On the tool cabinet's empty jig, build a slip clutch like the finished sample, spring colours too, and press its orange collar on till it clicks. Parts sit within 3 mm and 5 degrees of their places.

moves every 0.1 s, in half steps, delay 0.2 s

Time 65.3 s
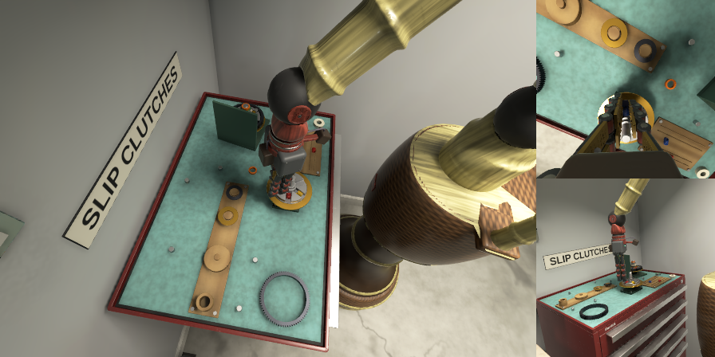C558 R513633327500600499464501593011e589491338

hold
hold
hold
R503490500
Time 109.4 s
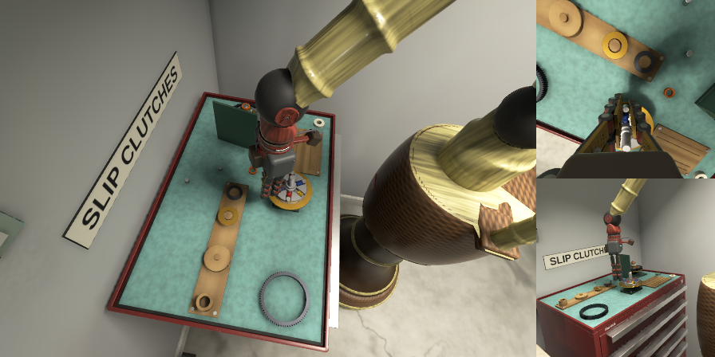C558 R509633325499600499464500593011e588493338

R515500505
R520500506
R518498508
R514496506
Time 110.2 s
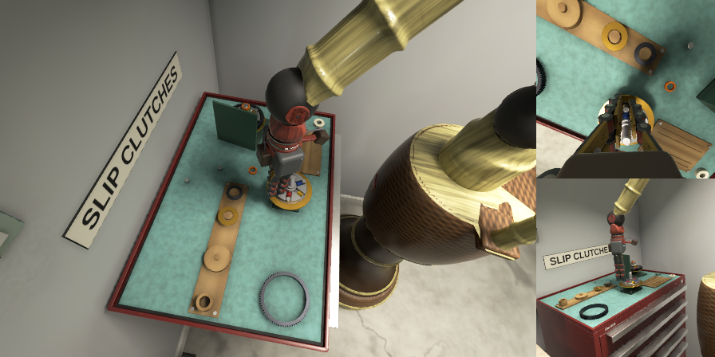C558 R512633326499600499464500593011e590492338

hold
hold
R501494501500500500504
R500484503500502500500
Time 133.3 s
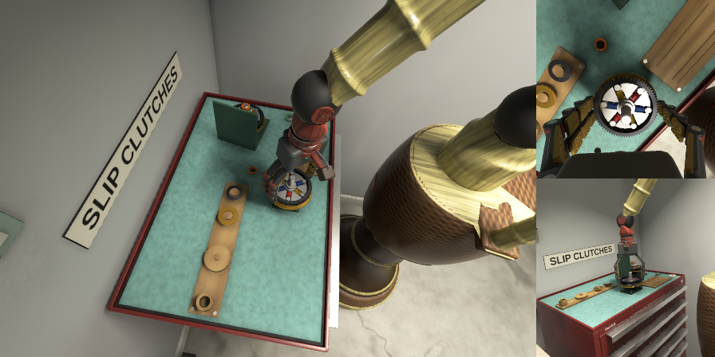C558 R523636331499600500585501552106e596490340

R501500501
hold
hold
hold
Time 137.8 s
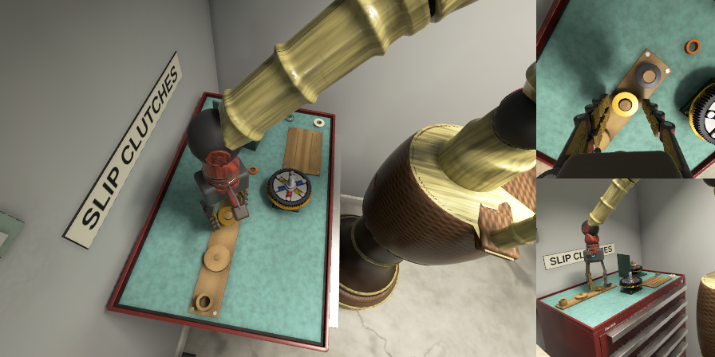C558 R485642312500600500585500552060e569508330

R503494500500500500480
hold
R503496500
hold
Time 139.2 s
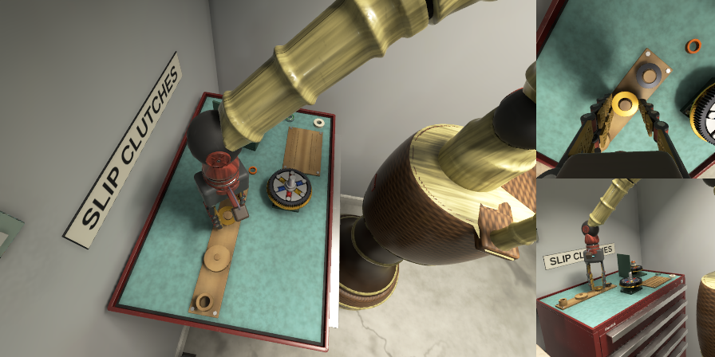C558 R485642312500600500585500552047e568509330

R540426520
R561420530
R576428538500500500500
R582436544
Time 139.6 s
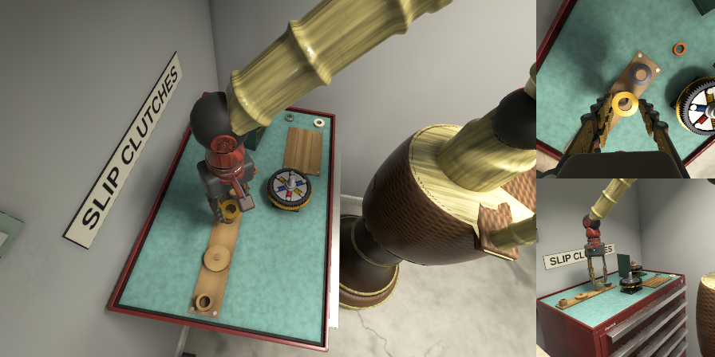C558 R488633314499600500585501552047e575502332

R585440544
R586446546
R588456544
R582484541
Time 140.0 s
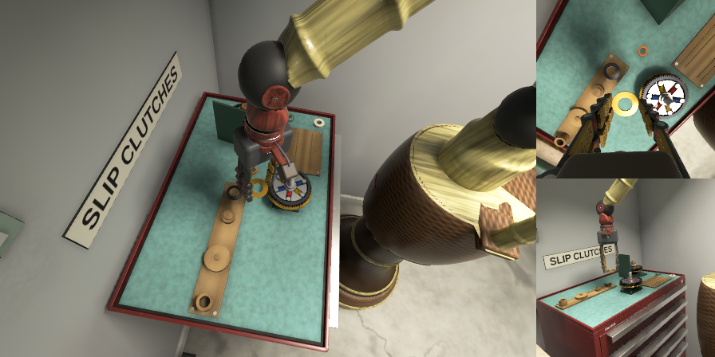C558 R504619321498600499585502552047e592490337

R569516536
R544552524
R522574512
R507566504
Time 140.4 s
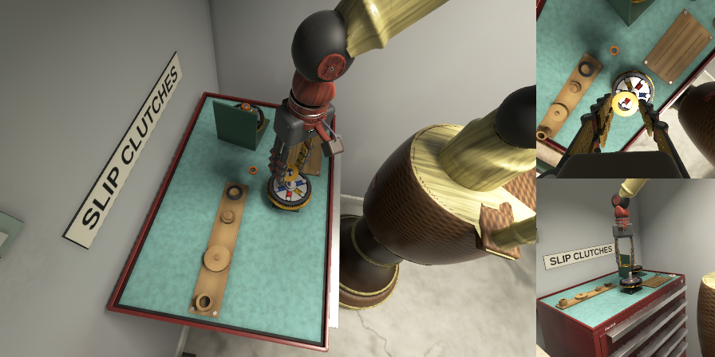C558 R520616329498600499585502552047e605484341

R504542502
R504514502
hold
hold
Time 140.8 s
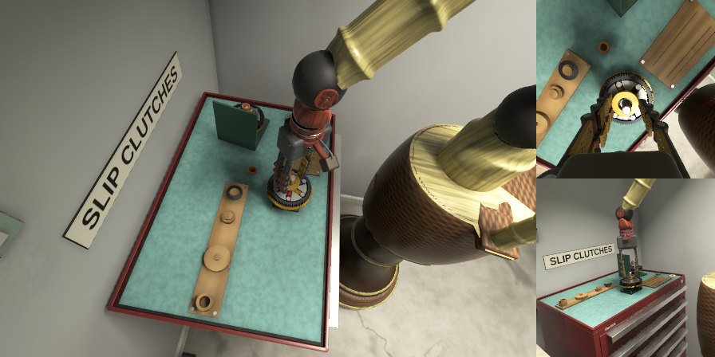C558 R522629331500600500585500552047e600488341

hold
hold
hold
R501498501
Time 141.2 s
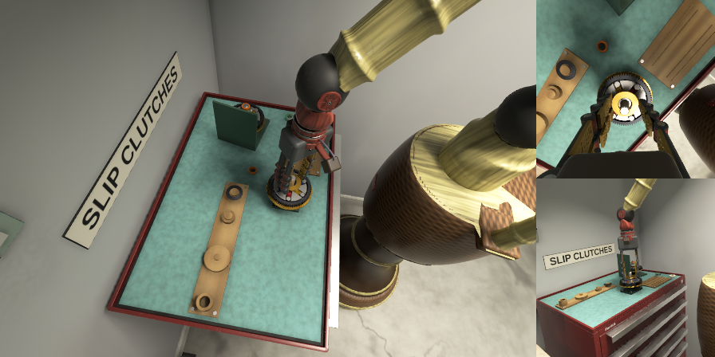C558 R523629331499600500585501552047e600488341

R501498501
hold
hold
R503498500
R504500499
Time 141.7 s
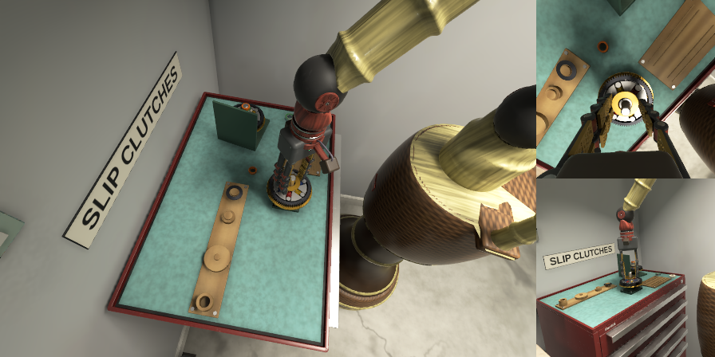C558 R523630331499600500585501552047e599488341

R506502500
R504504502
R503504503
R501506501
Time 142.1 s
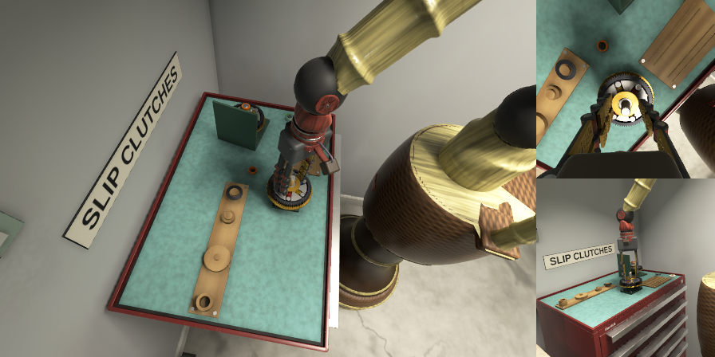C558 R523631331499600500585501552047e599488340

R501496501
hold
hold
hold
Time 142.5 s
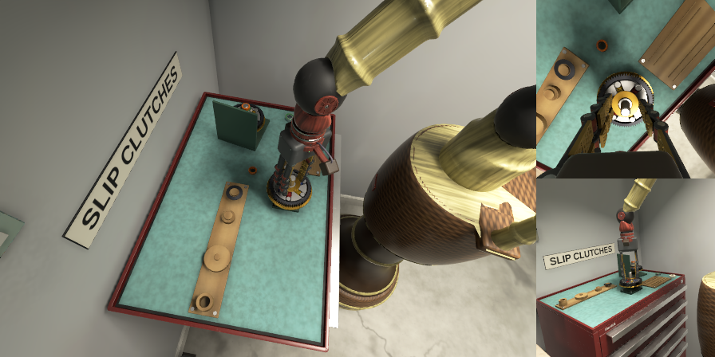C558 R523631331500600500585500552047e598488340

hold
hold
R504496502
hold
hold
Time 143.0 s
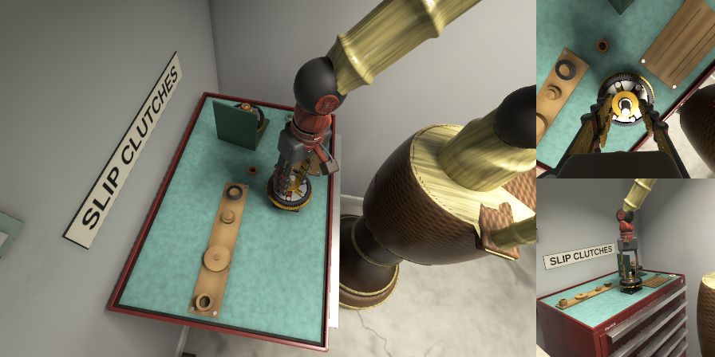C558 R523631331499600500585501552047e599488341

R503498503
R503500503
R503504503
R504504502
R503496500
hold
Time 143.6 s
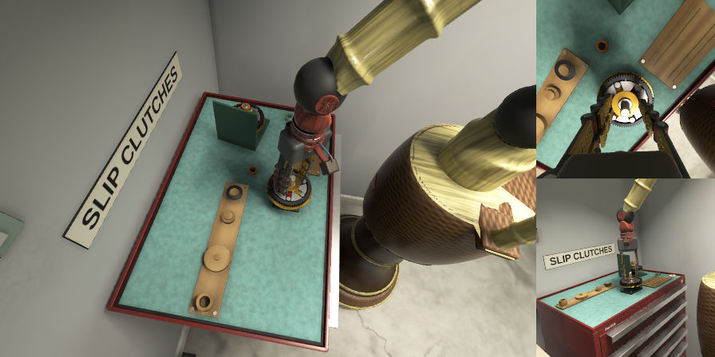C558 R523631331499600500585501552047e599488341

hold
R503498503
hold
hold
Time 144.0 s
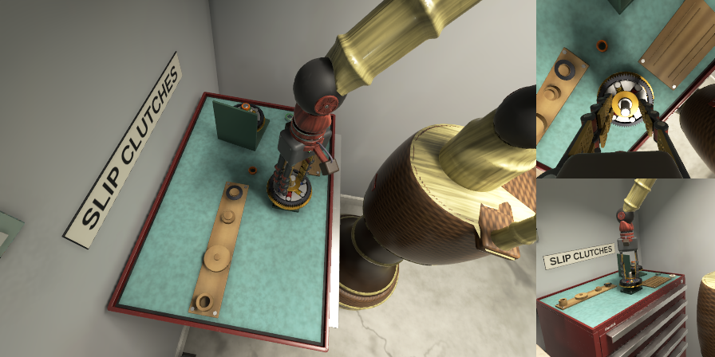C558 R523631331500600500585500552047e599488340

hold
R503494500
hold
R503498500
R503504500
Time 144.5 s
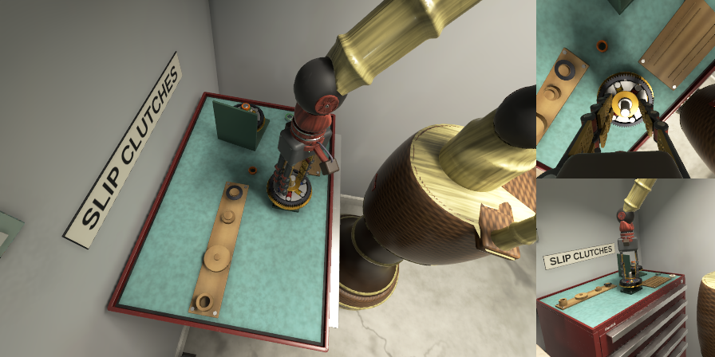C558 R523631331499600500585501552047e599488341

R503506500
hold
hold
hold
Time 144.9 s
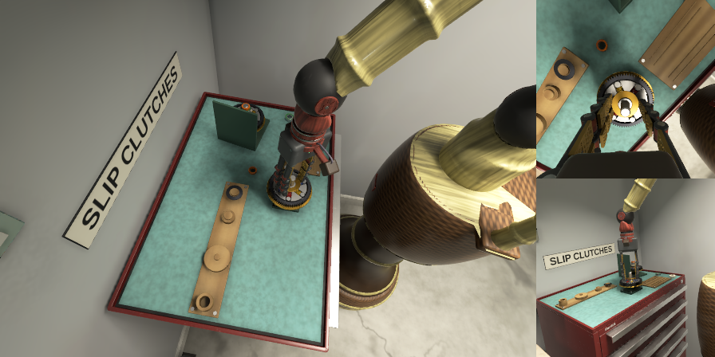C558 R523631330499600500585501552047e598488340

R501498501500500500512
hold
hold
hold
hold
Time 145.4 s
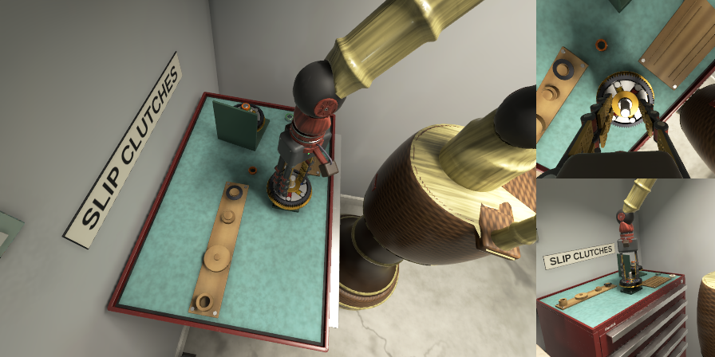C558 R523632330500600500585500552048e598489340

hold
hold
R503496503
hold
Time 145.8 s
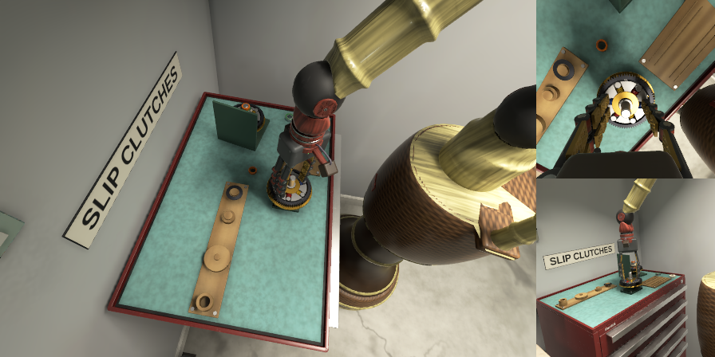C558 R523632330500600500585500552059e598489340

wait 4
R506496500
hold
R504496502
hold
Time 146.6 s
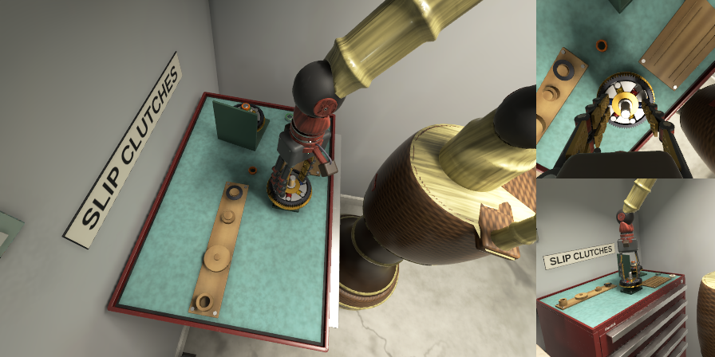C558 R523632331500600500585500552059e598489340

hold
R500486503500500500495
R494474508
R469468523
R445476538
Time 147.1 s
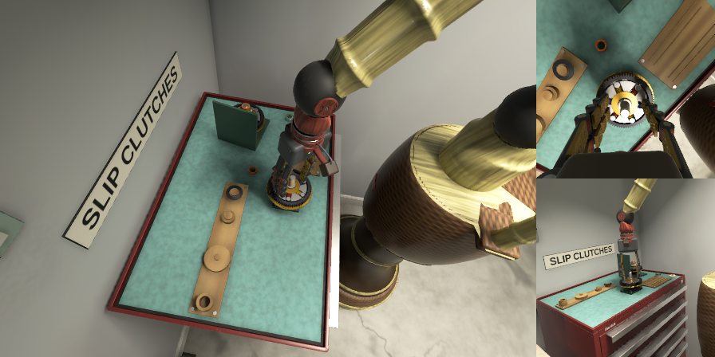C558 R523631331500600500585500552059e598488340

R419494537500500500500
R406510525
R401520499
R407520477
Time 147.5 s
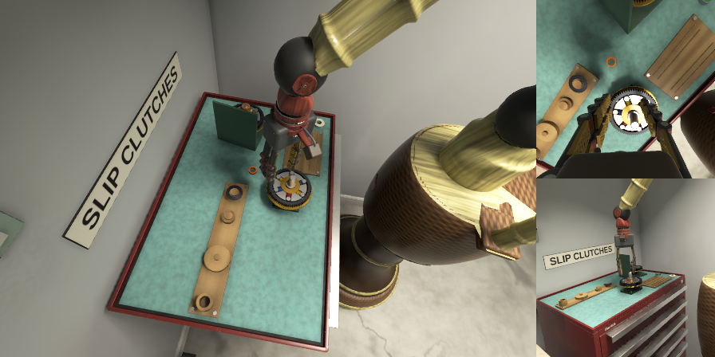C558 R513627337500600500585500552054e593490343

R421522459
R439528453
R463528463
R485524481
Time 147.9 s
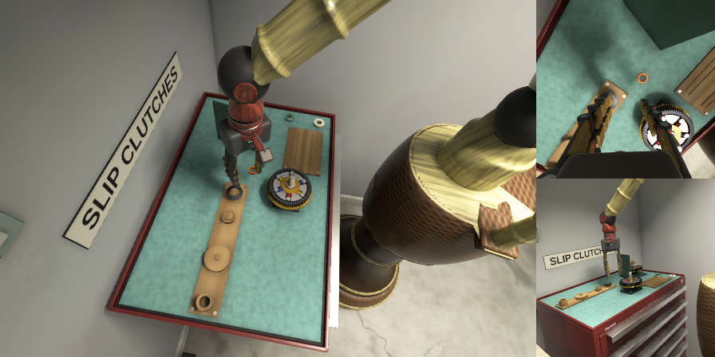C558 R493632334501600500585499552054e578499341

R497514494
hold
R503496500
hold
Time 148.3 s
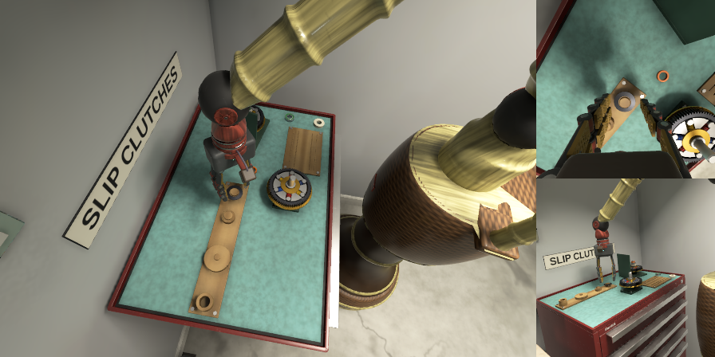C558 R487638329500600500585500552054e572504338

hold
hold
R503506500
R503512500
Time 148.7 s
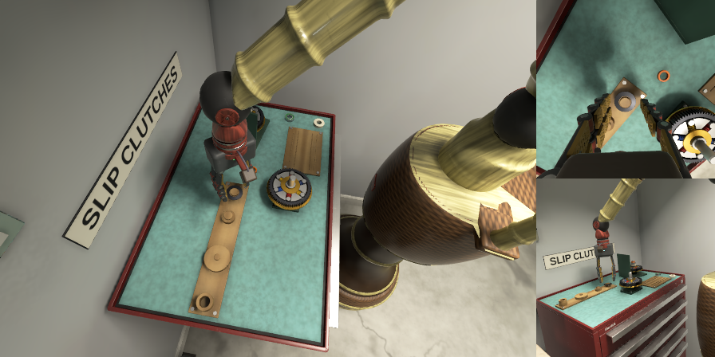C558 R487638329499600500585500552054e572504338

R503518500
R501514501
R503508503
hold
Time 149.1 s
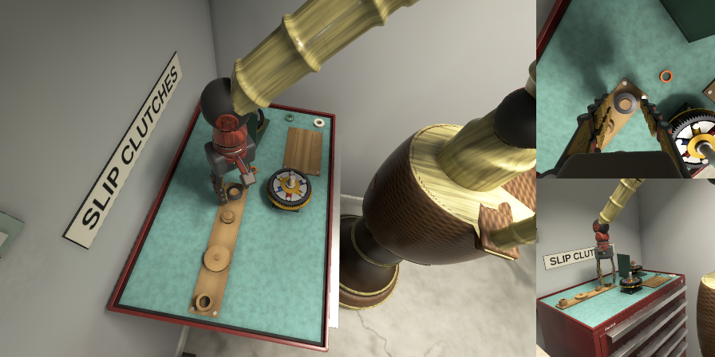C558 R487641328500600500585500552054e571506338

R504496502
R503496500500500500480
hold
hold
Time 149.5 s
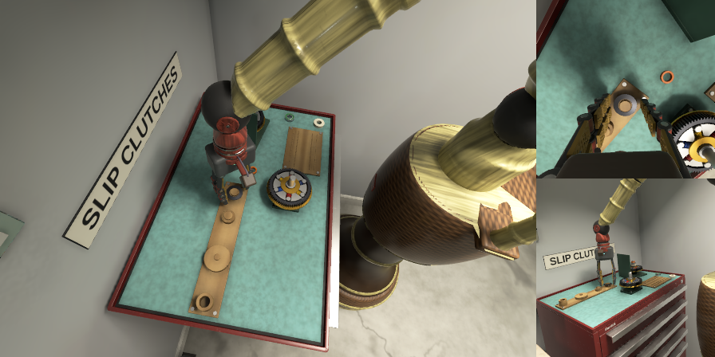C558 R487642329499600500585500552054e570506338

hold
hold
R504496502
hold
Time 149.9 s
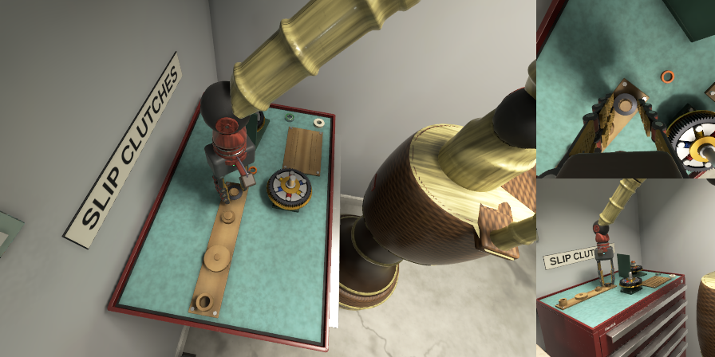C558 R487642328500600500585500552042e570506338

hold
R501494501500500500490
R504480502
R507462502
R527436502
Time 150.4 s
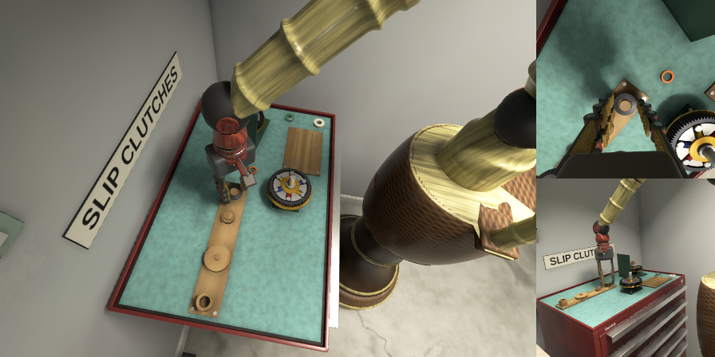C558 R487642328500600500585500552041e570506338

R551418505
R575412507
R589418510500500500500
R597426511
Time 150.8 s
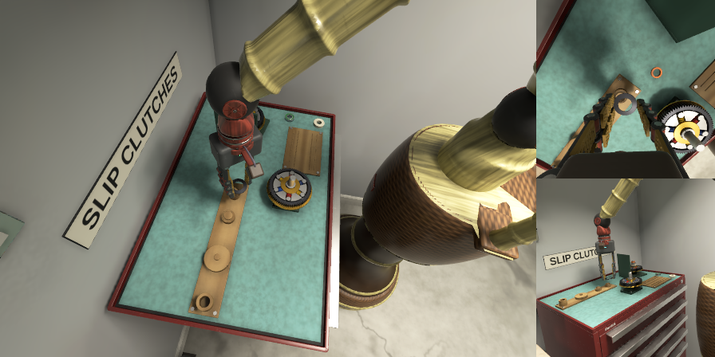C558 R492631329499600500585501552041e578499339

R597434511
R593462509
R585496509
R561544506
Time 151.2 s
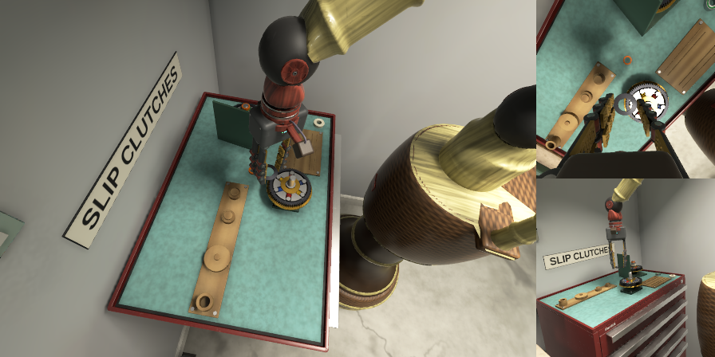C558 R510616330498600500585502552041e598487341

R531574504
R513574502
R504550502
R504518502
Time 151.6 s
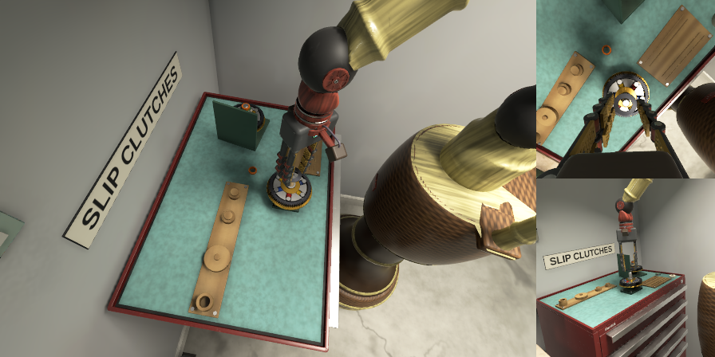C558 R523623331499600500585501552041e603486341

hold
R504494502
hold
hold
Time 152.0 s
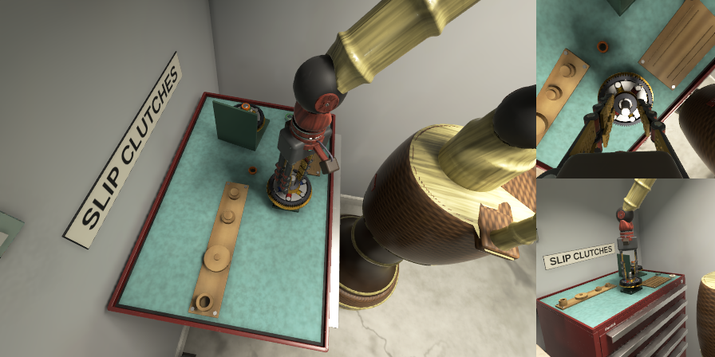C558 R523630331499600500585500552041e600488341

hold
R501496501
R501496501
hold
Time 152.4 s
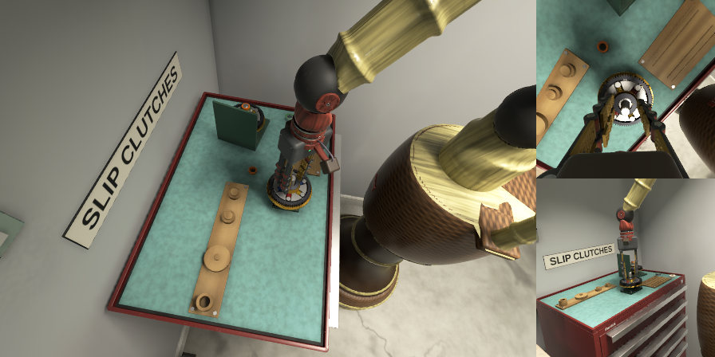C558 R523630331499600500585500552041e600488341

hold
R501498501
R504502502
R506504500
hold
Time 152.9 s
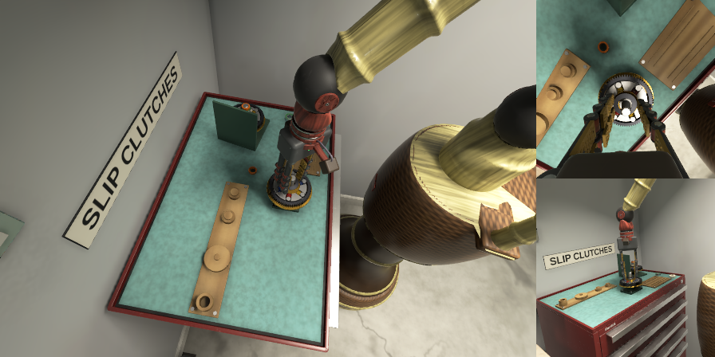C558 R522630331499600500585501552041e599488341

R503500500
hold
R501500501
hold
R501496501
hold
